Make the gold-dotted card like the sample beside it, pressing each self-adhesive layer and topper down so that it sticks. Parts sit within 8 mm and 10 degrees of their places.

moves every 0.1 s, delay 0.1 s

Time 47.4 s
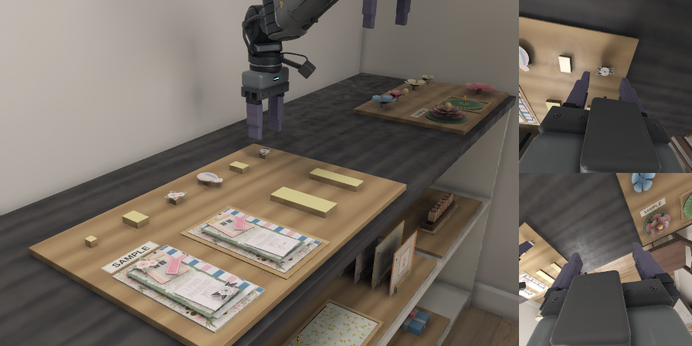C524 R570545555500600500584500555094e628500486 L501593502500600500561500579056e531500425

L500519500
L500518500
L500514500
L500509500
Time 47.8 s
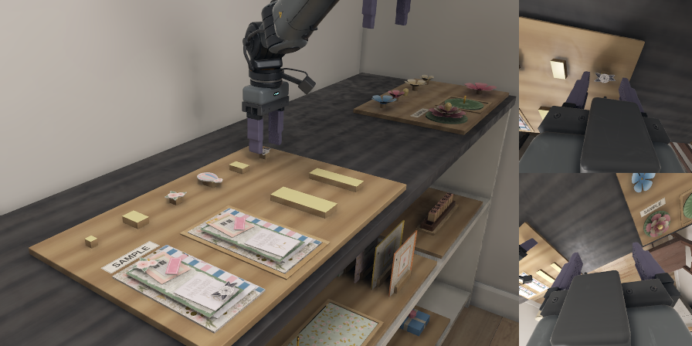C524 R570545555500600500584500555094e628500486 L502601502500600500561500579056e530499429

hold
hold
L500501499500499500480
hold
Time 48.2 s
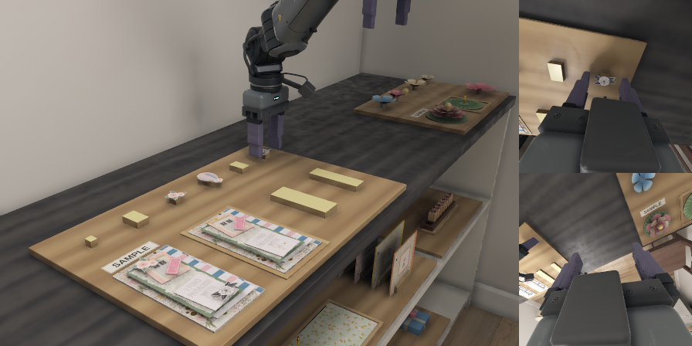C524 R570545555500600500584500555094e628500486 L502602502500600500561500580056e529498431

L500500500500500500500
hold
hold
hold
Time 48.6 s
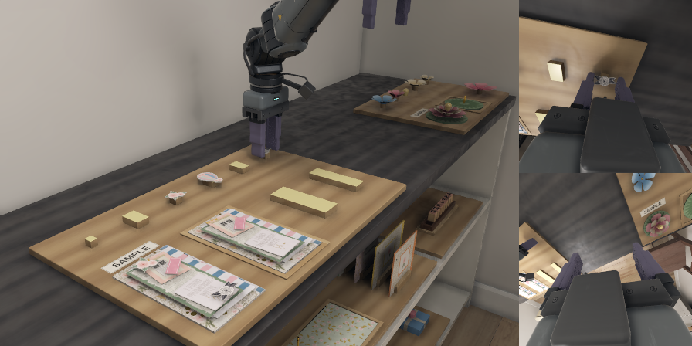C524 R570545555500600500584500555094e628500486 L502602502500600500560500580040e529498431

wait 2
L500489496
L501479489
L503483472
L505491457
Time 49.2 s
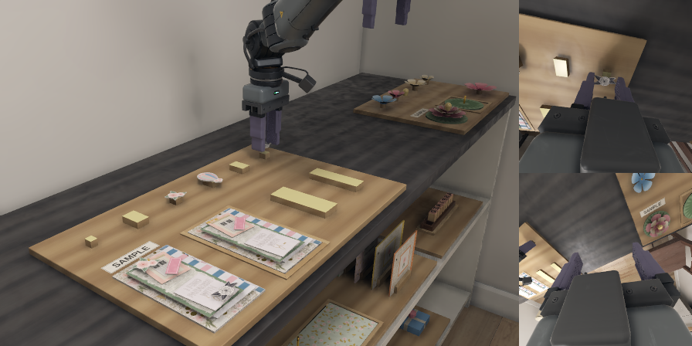C524 R570545555500600500584500555094e628500486 L502598500500600500560500580039e531500425

L506497448
L506500447
L507501448
L506500448
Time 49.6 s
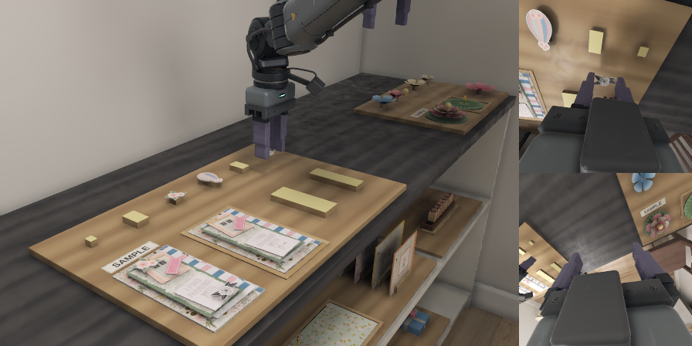C524 R570545555500600500584500555094e628500486 L504595479500600500560500580039e538501405

L506500448500499500500
L506501448
L506501448
L506500448
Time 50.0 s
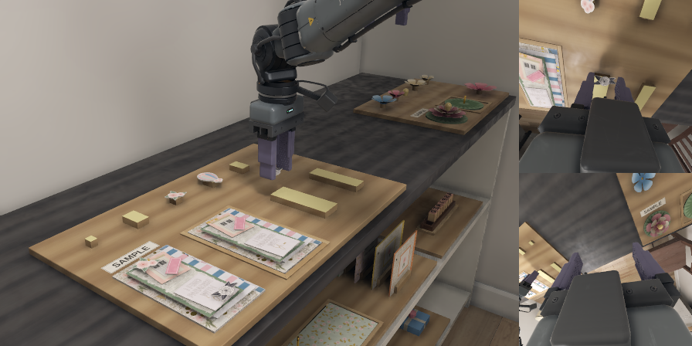C524 R570545555500600500584500555094e628500486 L506595456500600500560500580039e547498387

L506500448
L506501449
L506501450
L506501452
